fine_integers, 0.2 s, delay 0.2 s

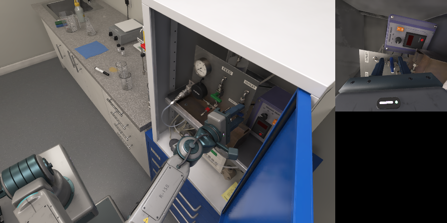R 671 -281 1248, 100 1 0, 0 -27 -96, 40. Camera 219 -482 1732, 42 53 -74, 79 -62 0
67124,-28103,124836,-14101,10587,-13946,3977

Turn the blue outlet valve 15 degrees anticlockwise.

66173,-28114,124745,-14129,10580,-13946,5977
